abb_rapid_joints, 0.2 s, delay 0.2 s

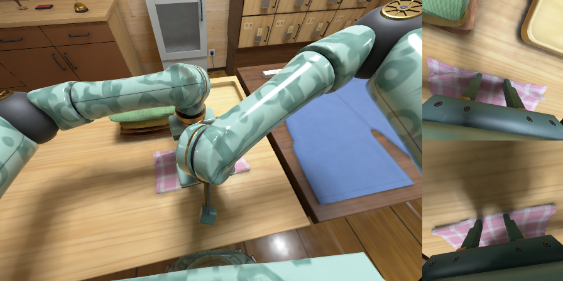R joints 115 10 -107 130 101 -91 138, 365 -1 17, 22 6 -97, -19 98 2, 47. L joints 95 17 -86 103 118 -114 -46, 471 16 15, 0 -1 -100, 19 -98 1, 47. Torso joints 189. Base. Head -5 55. Camera 208 -6 409, 57 -5 -82, -9 -100 0
T_ROB_R: MoveAbsJ [114.9,9.8,-106.7,129.7,101.4,-90.9,138.5], vmax, fine, tool0;
T_ROB_R: g_MoveTo 46.8;
T_ROB_L: MoveAbsJ [95.1,16.5,-85.7,102.7,118.0,-113.9,-45.8], vmax, fine, tool0;
T_ROB_L: g_MoveTo 46.8;
Set_torso [188.8];
Set_base [0.0,0.0,0.0];
Set_head [-5.0,55.0];

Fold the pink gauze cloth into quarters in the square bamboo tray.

T_ROB_R: MoveAbsJ [114.7,9.4,-107.2,129.5,100.6,-91.0,138.9], vmax, fine, tool0;
T_ROB_R: g_MoveTo 36.0;
T_ROB_L: MoveAbsJ [94.6,16.5,-85.8,102.6,117.2,-113.6,-46.0], vmax, fine, tool0;
T_ROB_L: g_MoveTo 44.9;
